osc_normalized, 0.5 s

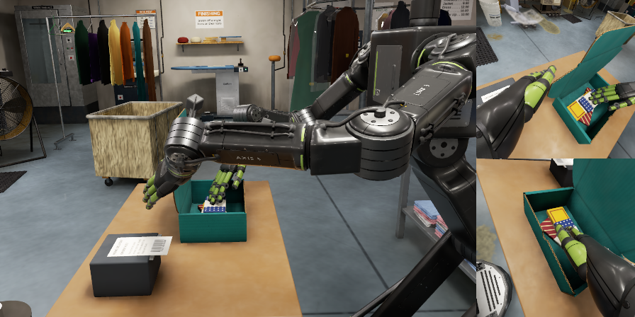R 444 -68 56, -32 6 -94, 75 63 -22, 31, tips 55 104 75, 27 143 96, 6 156 99, -17 147 95, -40 124 84. L 565 184 168, -39 -63 -67, -91 36 20, 28, tips 55 -104 74, 26 -141 100, 4 -153 102, -17 -145 97, -40 -123 85. Base. Camera 467 975 458, 0 -96 -28, -100 1 -2

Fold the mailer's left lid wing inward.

[0.006, 0.000, -0.003, 0.000, 0.000, 0.000, 0.40, 0.000, 0.000, 0.000, 0.000, 0.000, 0.000, -0.012, -0.020, 0.018, -0.003, -0.007, 0.008, 0.000, -0.009, 0.003, 0.004, -0.005, -0.004, 0.000, 0.000, 0.000, 0.40, 0.000, 0.000, 0.000, 0.000, 0.000, 0.000, 0.000, 0.000, 0.000, 0.000, 0.000, 0.000, 0.000, 0.000, 0.000, 0.000, 0.000, 0.000]
